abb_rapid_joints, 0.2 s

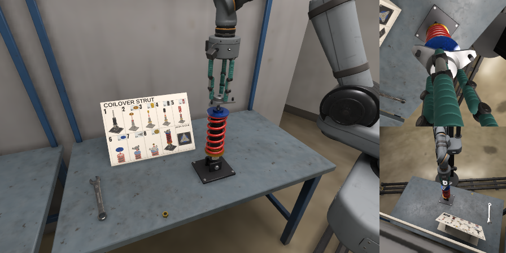R joints 7 -10 22 86 -25 84 10, 591 -3 369, 1 0 -100, -52 -85 0, 45. Torso joints 797. Base. Camera 156 535 646, 64 -57 -52, -67 -74 0
MoveAbsJ [7.3,-10.0,22.5,86.3,-24.5,84.1,10.1], vmax, fine, tool0;
g_MoveTo 44.6;
Set_torso [797.2];
Set_base [0.0,0.0,0.0];

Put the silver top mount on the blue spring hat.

MoveAbsJ [7.3,-10.1,22.8,89.0,-23.1,80.3,11.6], vmax, fine, tool0;
g_MoveTo 39.2;
Set_base [0.0,-0.1,0.0];
